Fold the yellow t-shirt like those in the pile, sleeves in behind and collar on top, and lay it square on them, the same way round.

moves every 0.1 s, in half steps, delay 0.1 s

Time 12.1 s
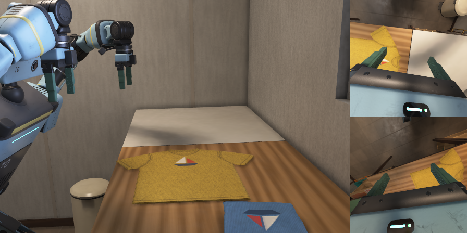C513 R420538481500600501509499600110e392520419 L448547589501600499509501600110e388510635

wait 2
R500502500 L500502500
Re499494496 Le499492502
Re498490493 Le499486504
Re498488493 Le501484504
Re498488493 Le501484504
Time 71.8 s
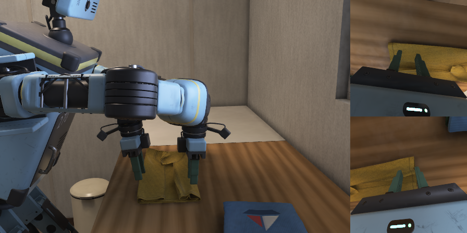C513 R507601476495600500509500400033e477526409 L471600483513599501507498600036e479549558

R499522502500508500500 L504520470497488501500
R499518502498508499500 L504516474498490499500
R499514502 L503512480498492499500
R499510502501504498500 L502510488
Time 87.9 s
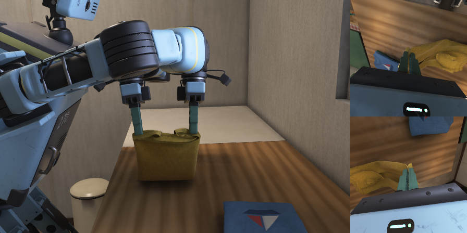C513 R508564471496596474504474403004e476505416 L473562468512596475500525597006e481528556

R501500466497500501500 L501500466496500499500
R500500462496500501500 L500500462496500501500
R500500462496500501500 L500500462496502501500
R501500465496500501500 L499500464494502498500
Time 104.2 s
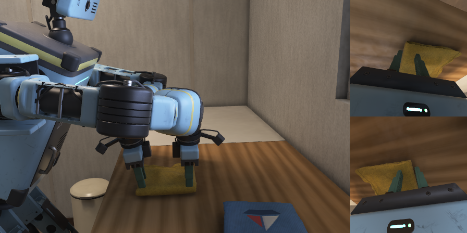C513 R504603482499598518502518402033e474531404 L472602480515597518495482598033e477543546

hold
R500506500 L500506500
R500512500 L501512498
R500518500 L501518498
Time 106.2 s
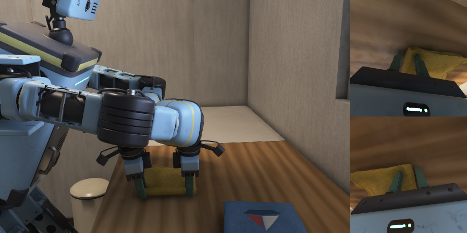C513 R504610483499598518502518402033e474536405 L472610479515597518495482598033e476547545

L500504500
L502504501
L502504501
R500504500 L500504500
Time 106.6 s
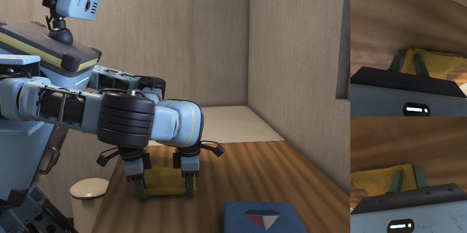C513 R504611483499598518502518402033e474536405 L472611479515597518495482598033e476547545

L500504500
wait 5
R500504500
L500504500
R500504500498500499497 L499504502500500500497
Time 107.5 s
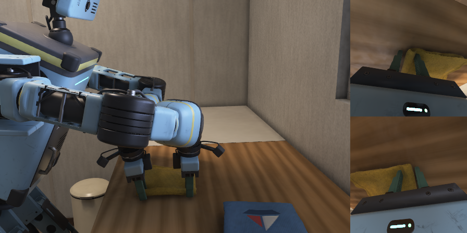C513 R504611483499598518502518402033e474536405 L472611479515597518495483598033e476547545

hold
R499504502500500500496 L501502504499500502495
L501502504
R501504503498500499496 L501502504500500500496
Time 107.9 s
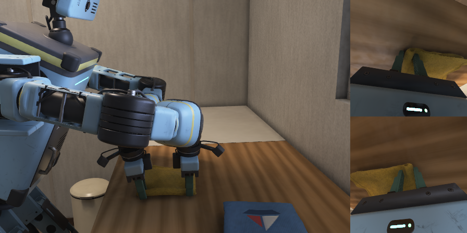C513 R504611483499598518502518402027e475536405 L472611480515597518495483598027e476548546

R501502503 L501502504
R499504502498500499496 L501502504500500500496
R499504504
R501504504500500500495 L501504503500500500496
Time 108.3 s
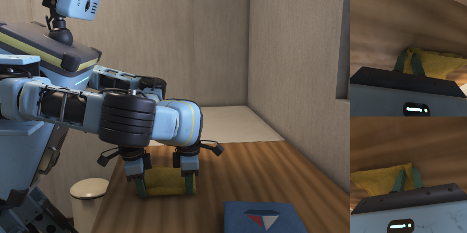C513 R504611484500598517502517402021e475536406 L472611481515597518495483598020e477548547

R501502504 L501504504
R501504504500500500495 L501502504500500500496
R501504504 L501502504
R501504504500500500493 L501504504499500502493
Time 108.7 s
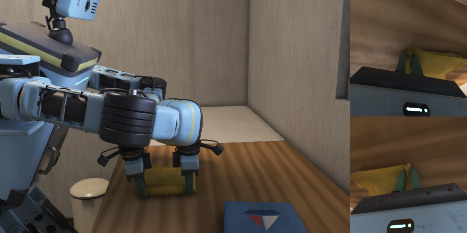C513 R504611484500598518502518402014e475536406 L472611481515597518495483598013e477547547

R498502506500500500493 L501502504499500502493
R499504504
L501504503
hold
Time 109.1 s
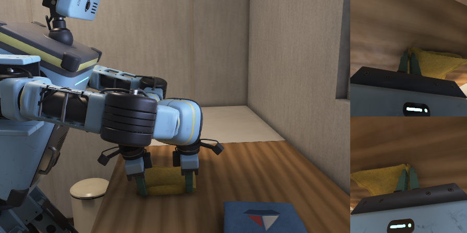C513 R504610485500598518502518402008e476536407 L472611482515597517495483598007e477548548

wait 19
R499498502 L499498502
R499492502498500499500 L501492504498500499500
R501486504 L501484504
R501478504496498501500 L501476504498500499500
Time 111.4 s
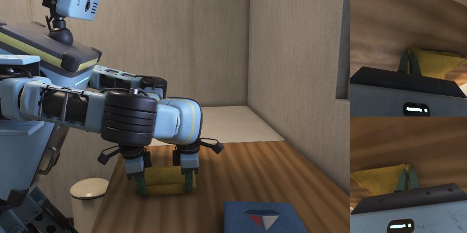C513 R504609485500599517502517401007e476535407 L472610483515597517495484599007e478547549

R501472504 L499470504496500499500
R500466506496500501500 L501466504496500501500
R500460506494500500500 L501460504496500501500
R500456506494500500500 L501456504496500501500
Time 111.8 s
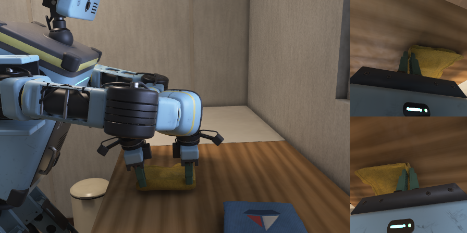C513 R504604486499599514503514401007e477532408 L472604483515598514495486599007e479545551

R501454504494500500500 L499454504494500500500
R501454504494500500500 L499452504494502500500e508472515
R501454504492500499500 L501454504494502500500
R501456504492500499500 L501454504492500499500
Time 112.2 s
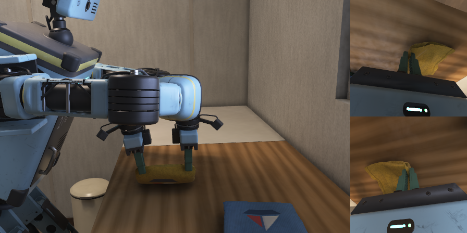C513 R504594487500600509503509400007e478527411 L472594484515598510496490599007e480540554

R501456504491500501500 L499454504492500499500
R501454503489500501500e504464518 L499454502492502499500
R499454504490500499500e504462520 L499456502492502499500
R499456502492500499500 L501456503491502501500
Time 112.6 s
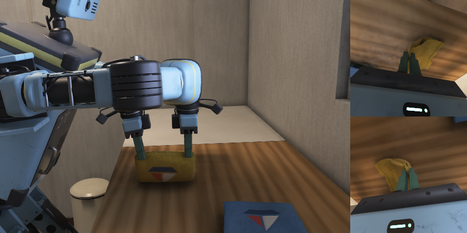C513 R505584488500600502503502400007e479520414 L472584485516599504497497600007e481535558

R499456502491500501500 L501456503491502501500
R500456500491500501500 L500454500490502499500
R500456500490500499500 L501454498490500499500
R501456498490500499500 L501456498492500499500
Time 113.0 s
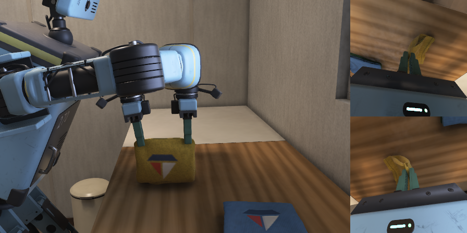C513 R504574488500600496503496400007e479514418 L472574485516599496498504600007e482532561

R501454496489500501500 L501456498491502501500
R500454494489500501500 L499456496489502501500
R500456494489500501500 L501454492488502498500
R501456492490500499500 L499454489490502499500
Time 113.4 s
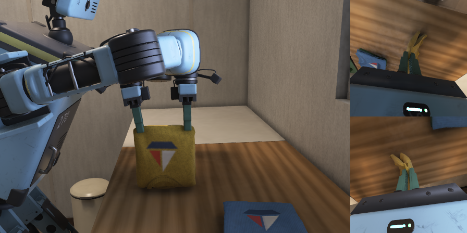C513 R504564488500599488503488401007e479508421 L472564485516598489499511599007e482528563

R499458491490500499500 L499456489489502501500
R499458489489500501500e492466512 L501458490489502501500
R500460487489500501500e487458513 L503460486489502501500e498480499
R499462483487500500500e485458508 L502462482490502499500
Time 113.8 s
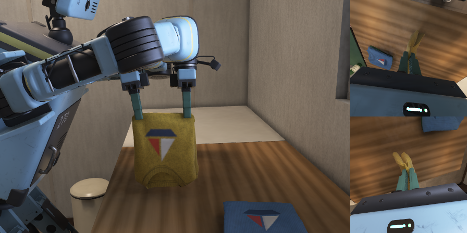C513 R504555486500598480503480402007e478502424 L472554482516597481501519598007e482525564

R501466479490500499500e484462503 L499466478490500499500
R501472477492500499500e485466501 L499472478490500499500
R501476479494500500500e487474500 L501478479492502499500
R499482483494500500500e487476500 L502482482494502500500
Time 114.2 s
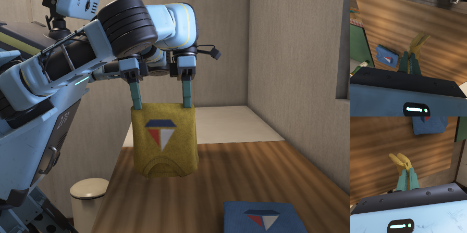C513 R505548481501596473503473404007e475493425 L472547478516595473501527596007e482522563

R501486485 L501486485496500501500
R501490492496500501500 L499488489496500499500
R499496496
hold
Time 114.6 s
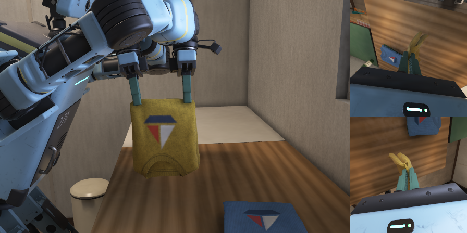C513 R505544478501595469503469405007e473490425 L472543475516594470502530595007e482520561

hold
hold
hold
hold
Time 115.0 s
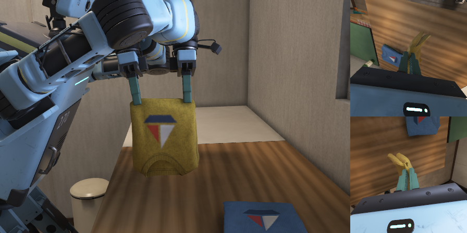C513 R505544478501595468503468405007e473490425 L472543475516594470502530595007e482520561

hold
hold
hold
hold
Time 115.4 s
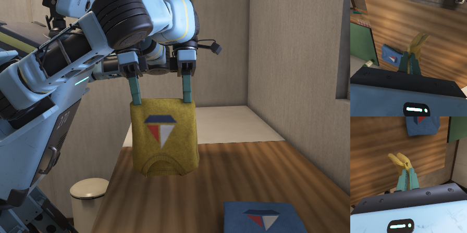C513 R505544478501595469503469405007e473490425 L472543475516594470502530595007e482520561

hold
hold
hold
hold
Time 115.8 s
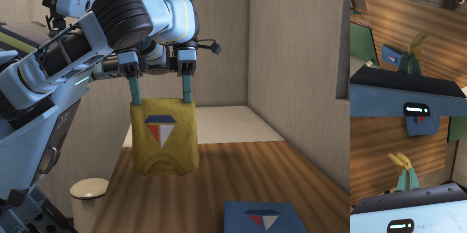C513 R505544478501595469503469405007e473490425 L472543475516594470502530595007e482520561

hold
hold
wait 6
B502497500
B505492500
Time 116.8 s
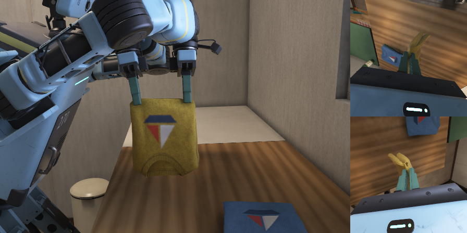C513 R505544478501595468503468405007e473490424 L472543475516594470502530595007e482520561

B508486500
L504502495 B511481500
B513477500
B516473500
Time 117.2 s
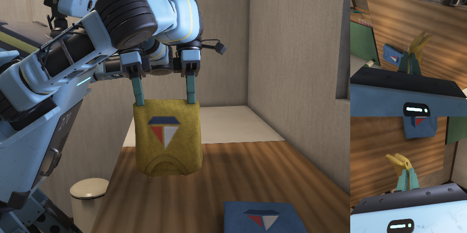C513 R508544473501595468503468405007e476490419 L475543470517594470502530595007e485520556

B518470500
B520467500
B521465500
R501500498 B521464500
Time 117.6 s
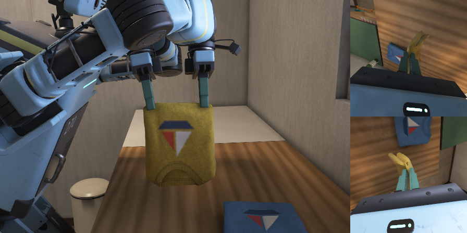C513 R516544460501595468503468405007e484490407 L484543457516594470502530595007e493520543

B521464500
B521464500
B520466500
B519468500
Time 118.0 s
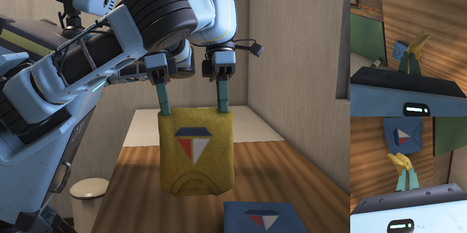C513 R526544444501595469503469405007e494490391 L493543441516594470502530595007e503520527

B517471500
B515475500
B512480500
B510484500
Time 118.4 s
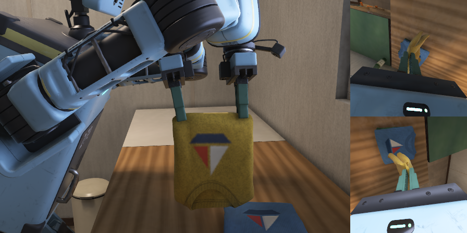C513 R535544430500595469503469405007e503490376 L502543427516594470502530595007e512520512

B507489500
B503494500
hold
hold
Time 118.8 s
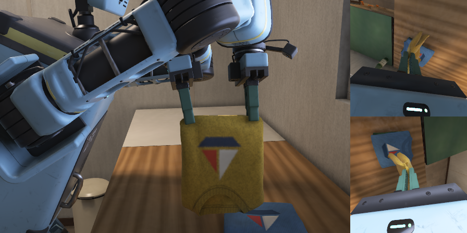C513 R537545426500595469503469405007e505490373 L505543423516594470502530595007e514520509

hold
hold
hold
hold
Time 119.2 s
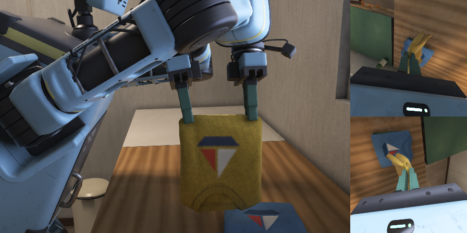C513 R537544426501595469503469405007e505490373 L504543423516594470502530595007e514520509

hold
hold
hold
hold
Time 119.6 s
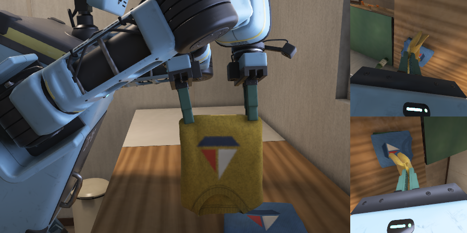C513 R537544426501595468503468405007e505490373 L504543423516594470502530595007e514520509

hold
hold
hold
hold
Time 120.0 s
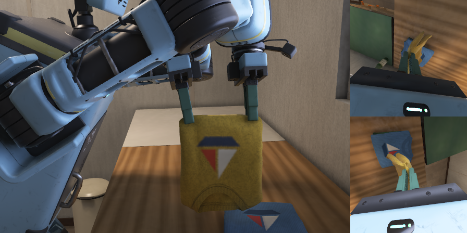C513 R537544426501595469503469405007e505490373 L504543423516594470502530595007e514520509

hold
hold
hold
hold
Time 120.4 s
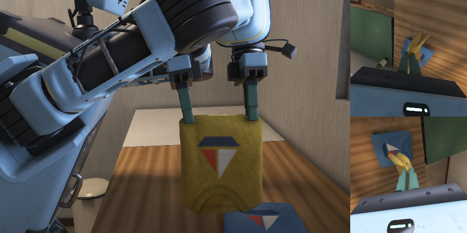C513 R537544426501595469503469405007e505490373 L504543423516594470502530595007e514520509

hold
hold
hold
hold
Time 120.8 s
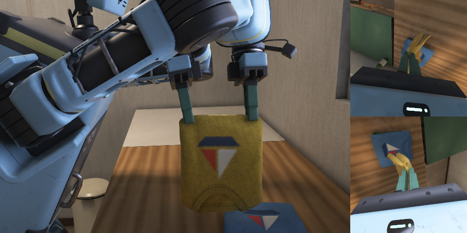C513 R537544426501595469503469405007e505490373 L504543423516594470502530595007e514520509

hold
R508500496 L507500498
R515500492498502499500 L515500494498502499500
R523500489496502501500 L522500491496502501500
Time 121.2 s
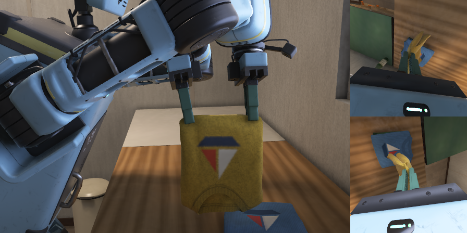C513 R538544426501595468503468405007e505490373 L505543423516594469503531595007e514521509

R528500484494502500500 L529500489494502500500
R534500480492502499500 L536500487492504499500
R539498477492504499500e499492515 L539500484492506499500
R543498472492504499500e497484520 L543500479491506501500
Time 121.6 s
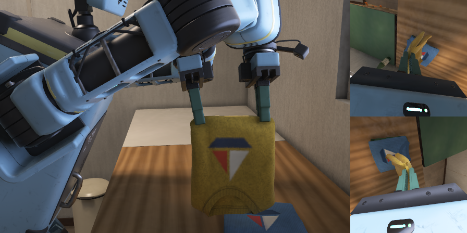C513 R545545422500593464501464407007e506490376 L512543420515592465505535594007e514523510

R544498468490504499500e501494517 L544498475489506501500
R542500468489504501500e508508515 L543500472489506501500
R539500467489506501500e508510513 L539500471489506501500
R533498465489506501500e505504510 L534500469487506500500
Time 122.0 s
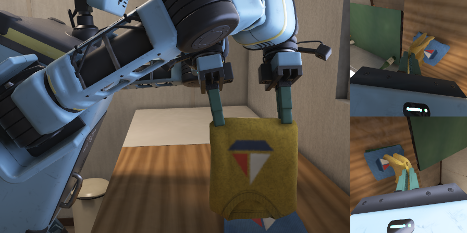C513 R554544415498590457498457410007e507490379 L522543414513590457509542590007e514526508

R527498465490504499500 L527500469487506500500
R520498467490504499500 L521500469490506499500
R512502464487504500500 L513502468490506499500
R506502464487504500500 L504502468487506500500
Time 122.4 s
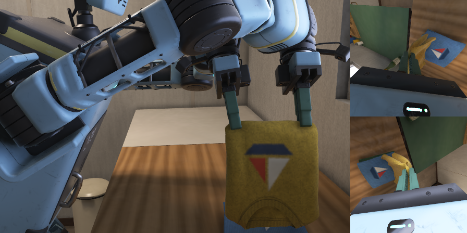C513 R559544409497587451495451413007e508491380 L527543409511586451513548587007e514527506

R501502465487502500500 L502504469487504502500
R498506463487502500500 L499508466485504501500
R496512463485500501500 L496512463485504501500
R498516463485500501500 L496516463487502500500
